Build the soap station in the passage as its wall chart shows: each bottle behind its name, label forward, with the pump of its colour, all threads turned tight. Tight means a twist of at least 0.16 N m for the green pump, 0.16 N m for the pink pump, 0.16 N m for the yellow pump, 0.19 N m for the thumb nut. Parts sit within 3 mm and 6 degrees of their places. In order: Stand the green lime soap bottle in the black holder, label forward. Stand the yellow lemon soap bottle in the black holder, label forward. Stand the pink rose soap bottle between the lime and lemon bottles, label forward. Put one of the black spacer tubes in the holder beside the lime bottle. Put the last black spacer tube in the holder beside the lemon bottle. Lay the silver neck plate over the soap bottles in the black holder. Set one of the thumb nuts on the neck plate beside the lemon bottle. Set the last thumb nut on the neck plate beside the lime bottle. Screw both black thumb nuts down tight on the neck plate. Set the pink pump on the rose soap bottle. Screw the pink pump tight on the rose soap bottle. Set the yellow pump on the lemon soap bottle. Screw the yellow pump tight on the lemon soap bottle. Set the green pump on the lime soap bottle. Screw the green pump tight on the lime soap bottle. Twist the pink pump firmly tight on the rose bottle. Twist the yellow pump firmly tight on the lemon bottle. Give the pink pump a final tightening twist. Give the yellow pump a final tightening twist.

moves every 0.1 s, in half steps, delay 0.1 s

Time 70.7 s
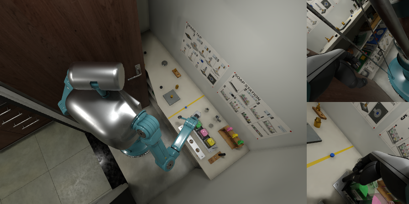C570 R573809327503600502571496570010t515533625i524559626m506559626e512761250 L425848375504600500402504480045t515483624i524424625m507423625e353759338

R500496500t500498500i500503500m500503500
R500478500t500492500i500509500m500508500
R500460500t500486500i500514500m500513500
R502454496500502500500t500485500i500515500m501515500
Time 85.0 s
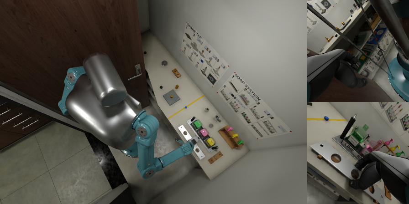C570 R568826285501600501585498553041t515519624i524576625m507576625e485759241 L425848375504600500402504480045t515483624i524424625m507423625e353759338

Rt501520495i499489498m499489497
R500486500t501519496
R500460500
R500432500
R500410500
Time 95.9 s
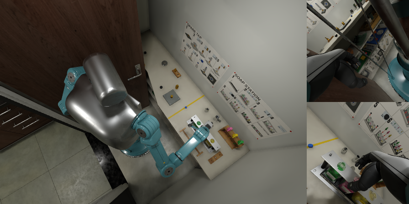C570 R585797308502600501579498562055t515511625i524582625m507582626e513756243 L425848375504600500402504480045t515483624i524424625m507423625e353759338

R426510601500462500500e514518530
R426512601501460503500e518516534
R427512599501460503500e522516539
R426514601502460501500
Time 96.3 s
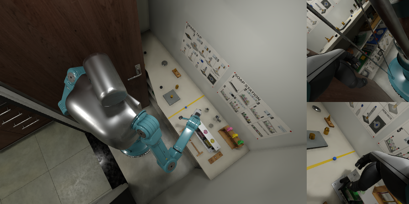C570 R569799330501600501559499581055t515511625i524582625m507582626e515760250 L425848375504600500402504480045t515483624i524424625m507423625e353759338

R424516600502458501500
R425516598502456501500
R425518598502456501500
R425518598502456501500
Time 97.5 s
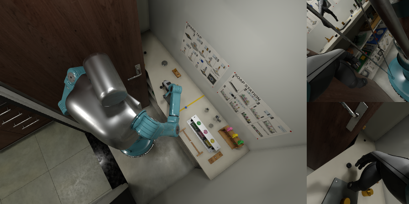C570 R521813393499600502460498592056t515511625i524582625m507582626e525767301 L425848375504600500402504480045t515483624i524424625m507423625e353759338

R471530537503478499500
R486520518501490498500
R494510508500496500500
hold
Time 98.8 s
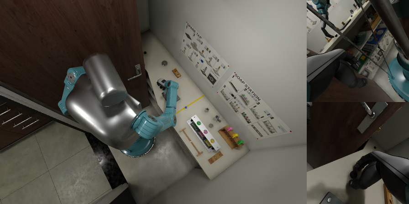C570 R513826402498600503443497582036t515520625i524572626m507572626e521766314 L425848375504600500402504480045t515483624i524424625m507423625e353759338

R499508502t500510500i500489500m500494500
Rt500510500i500494500m500493500
Rt500503499i500498499m500496499
Rt501514495i499493497m499491496
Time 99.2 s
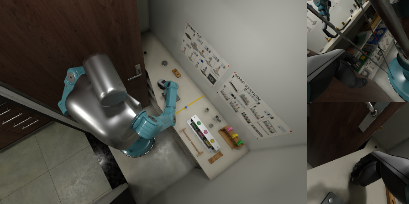C570 R513828403498600503443497582019t516528625i524562626m507563626e520766315 L425848375504600500402504480045t515483624i524424625m507423625e353759338

Rt502524490i498488495m499487493
Rt502525491m499488494
Rt502526490i498488495m499488494
Rt502527489i497487495m499487494
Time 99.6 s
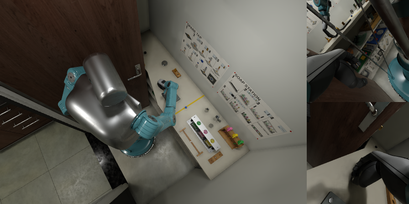C570 R513828403498600503443497582016t516530624i524560625m506561625e520766315 L425848375504600500402504480045t515483624i524424625m507423625e353759338

R500496500t502526490
R500478500
R502458496500502500500
R511444483500512500500
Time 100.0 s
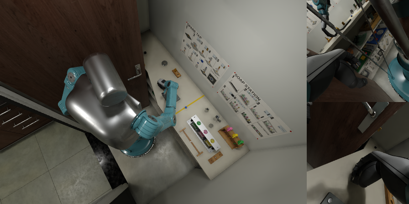C570 R513823403498600503443497582016t516530624i523561625m506561625e521766313 L425848375504600500402504480045t515483624i524424625m507423625e352759338

R523438465500526500500t502524491i499488496m500488495e509512444
R539440439499544502500e506518417
R552446419497558501500t502523492e499518400
R560456409497566501500t502522492m499488495
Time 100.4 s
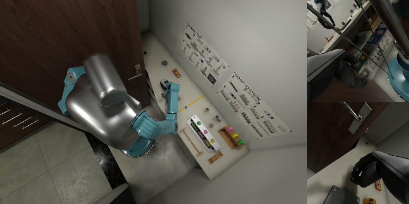C570 R519812393498600503465497594016t516530624i524561625m506561625e523768302 L425848375504600500402504480045t515483624i524424625m507423625e353759338

R563462407497568501500i497489496m499489495
R567468404497568501500t502521492
R567472404498566499500t501521493
R568476402498566499500e462502427
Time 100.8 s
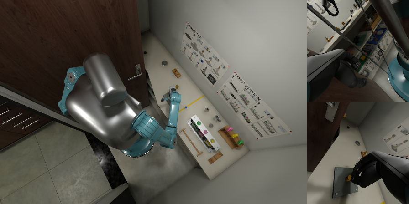C570 R533804373499600502514498599016t516530624i523561625m505561625e519770281 L425848375504600500402504480045t515483624i524424625m507423625e353759338

R570480403497564501500t502522492e459502437
R570482403497564501500
R570484403496562498500
R570486403496560498500
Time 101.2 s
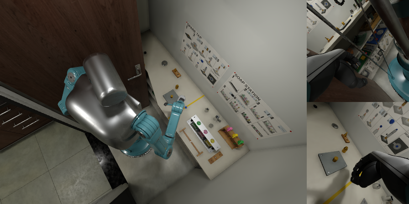C570 R547799352500600502558499582016t515530624i523561625m505561625e511770266 L425848375504600500402504480045t515483624i524424625m507423625e352759338

R570486403498560499500t502523492i499488496m500488495
R572488403498560499500
R572490403498558499500
R571492404497556501500
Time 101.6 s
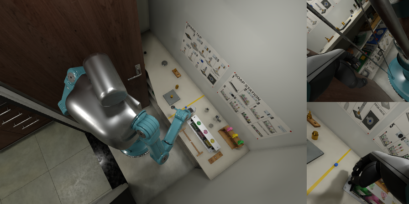C570 R562795331501600501587499549016t515530624i524560625m506561625e505769259 L425848375504600500402504480045t515483624i524424625m507423625e352759338

R573492405497554501500
R574494403498554499500t502522492i497489496m500489495
R574494403498552499500
R573496405498550499500
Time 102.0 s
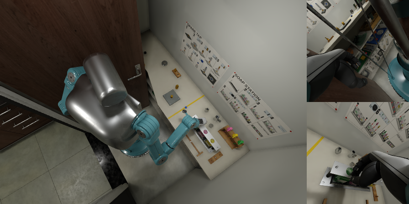C570 R580793308501600500600499507016t515530624i524560625m506561625e504769259 L425848375504600500402504480045t515483624i524424625m507423625e352759338

R575496406499550497500
R575498406499550497500
R574500408498548499500e541492508
R574502408498546499500
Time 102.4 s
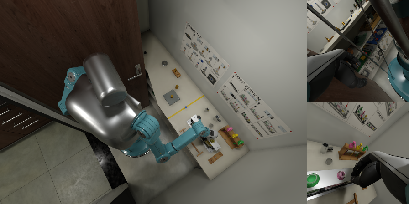C570 R594792290502600500597498475016t515530624i523560625m506561625e508769261 L425848375504600500402504480045t515483624i524424625m507423625e352759338

R571504413498542499500
R554510436499532497500
R536512458499520497500
R518510478498510499500
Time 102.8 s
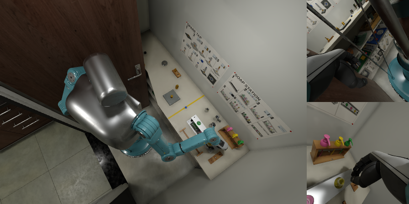C570 R607794273503600499586497448016t515530624i523560625m506561625e518766263 L425848375504600500402504480045t515483624i524424625m507423625e352759338

R507506490
R502502496500502500500
hold
hold
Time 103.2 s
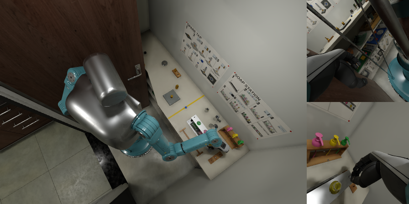C570 R608794271503600499584497446016t515530624i523560625m506561625e519766263 L425848375504600500402504480045t515483624i524424625m507423625e352759338

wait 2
R501510503
R503518504
R503520504
R502518501
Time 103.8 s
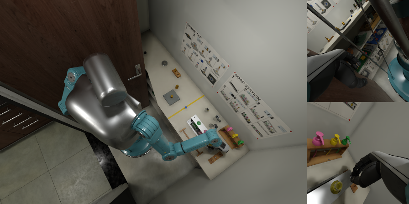C570 R608796272503600498584497446016t515530624i523560625m506561625e518766264 L425848375504600500402504480045t515483624i524424625m507423625e352759338

R500516500
R499512502
R499512502500506500500
R501504503500518500500
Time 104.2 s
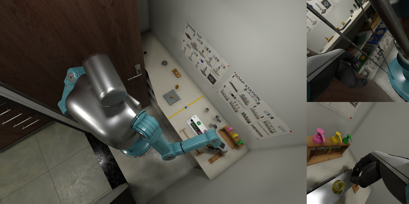C570 R609799272503600498584497446016t515530624i523560625m506561625e518767264 L425848375504600500402504480045t515483624i524424625m507423625e352759338

R501500503500536500500
R501502503500552500500
R501500503500560500500e534496552
R501500503500558500500
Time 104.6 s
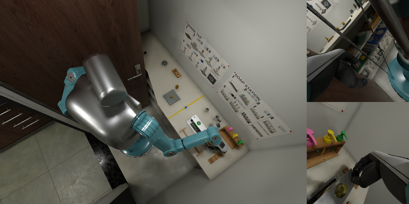C570 R609800272502600498565497424016t514530624i523560625m506562625e523767274 L425848375504600500402504480045t515483624i524424625m507423625e352759338

R501500503500536500500m499487494
R501500503500514500500
hold
hold
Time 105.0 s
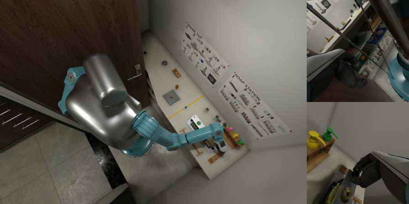C570 R609800272502600497547496412016t513530624i523560625m506562625e526767278 L425848375504600500402504480045t515483624i524424625m507423625e353759338

Rt502511497i499494498m500493497
R499498502t500499500i500499500m500499500
Ri500501500m500501500
Rt500499500i500502500m500501500
Rt500499500i500502500m500502500
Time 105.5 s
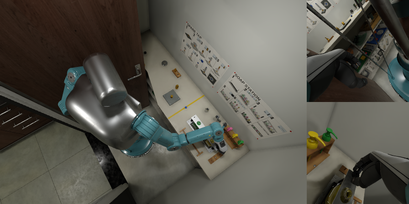C570 R609800272502600497546496412019t513528624i524562625m506563626e526767278 L425848375504600500402504480045t515483624i524424625m507423625e352759338

R501496503t500498500i500502500m500502500
R500480500t501492500i500510500m500510499
R501460503500498500500t501490501i500514500m500514499
R504456518500486500500t502492500i500511500
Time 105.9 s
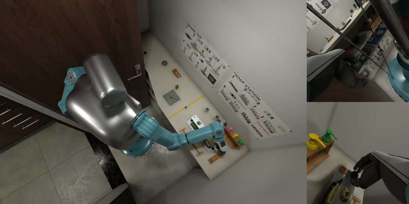C570 R609797272502600497547497412031t514524624i524569625m506570625e526766278 L425848375504600500402504480045t515483624i524424625m507423625e352759338

R505462537499472502500t501496500i500505500m500504500
R507474560501454503500
R507484581501438503500
R502492590502432501500e492502485
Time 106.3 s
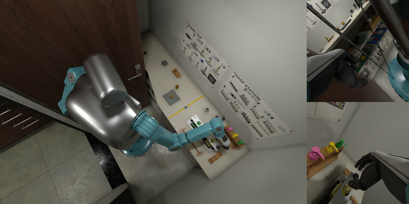C570 R610790282501600498568497427044t515518624i524577625m506577625e527766277 L425848375504600500402504480045t515483624i524424625m507423625e352759338

R498498589502430501500
R491502588502430501500
R487504588502430501500
R480504589502430501500
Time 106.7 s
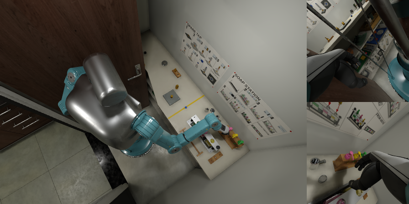C570 R609789304501600499597498476044t515518624i524577625m506577625e525766274 L425848375504600500402504480045t515483624i524424625m507423625e353759338

R476506587502430501500
R470510586502430501500
R466510586504430502500
R458510587504430502500
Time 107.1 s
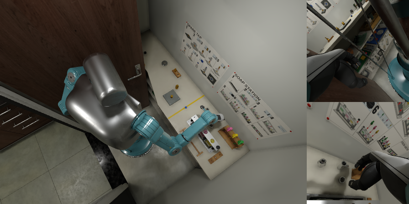C570 R603791320501600499598499522044t515518624i524577625m506577625e525766272 L425848375504600500402504480045t515483624i524424625m507423625e353759338

R454512587503430499500
R448514585503430499500
R444512584503430499500
R438514583503430499500
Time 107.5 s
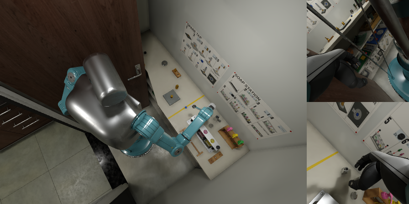C570 R593793339501600501574498567044t515518624i524577625m506577625e527764271 L425848375504600500402504480045t515483624i524424625m507423625e353759338

R433516582502430501500
R428516580502434501500
R429516573503438499500
R444514559503452499500
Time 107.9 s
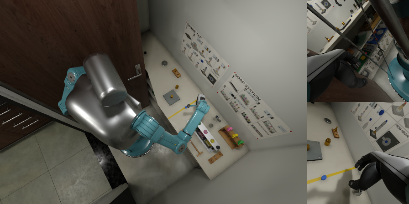C570 R577797358501600502527497596044t515518624i524577625m506577625e532762275 L425848375504600500402504480045t515483624i524424625m507423625e353759338

R461512538502468501500
R479506518502484501500
R493502505502494501500
R500500500
